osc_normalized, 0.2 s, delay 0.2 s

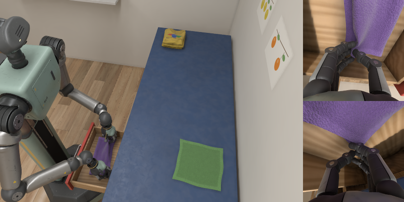R 383 -175 682, 39 -3 -92, 56 80 22, 0, tips 0 -4 143, 23 -2 144, 0 9 147, -23 1 144. L 344 77 697, 1 -1 -100, -100 -2 -1, 1, tips 0 6 144, 23 -3 145, 0 -13 148, -23 -3 145. Base. Camera 722 -693 2071, -8 64 -77, 99 13 0

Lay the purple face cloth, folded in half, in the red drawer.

[-0.013, 0.002, 0.028, -0.012, 0.000, 0.000, 1.00, 0.000, -0.003, 0.000, 0.000, 0.004, 0.004, 0.000, 0.000, 0.000, 0.000, -0.001, 0.008, 0.002, 0.002, -0.002, 0.001, 0.002, -0.014, 0.88, 0.000, 0.008, 0.002, 0.000, -0.003, 0.001, 0.000, -0.003, -0.001, 0.000, -0.004, -0.001, 0.000, 0.000, 0.000]
